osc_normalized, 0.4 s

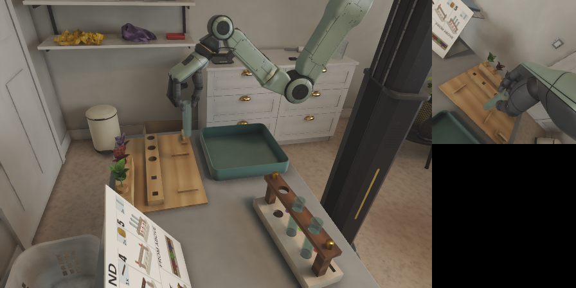R 601 152 268, 1 -1 -100, 87 50 0, 20, tips 19 34 148, 31 74 150, 8 73 149, -13 52 68. Base. Camera 459 975 671, 4 -83 -56, -100 -7 3

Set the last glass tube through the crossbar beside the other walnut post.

[-0.465, 0.346, 0.106, -0.005, -0.008, 0.158, 0.91, 0.000, 0.000, 0.000, 0.000, 0.000, 0.000, 0.000, 0.000, 0.000, 0.000, 0.000, 0.000, 0.000, 0.000, 0.000]
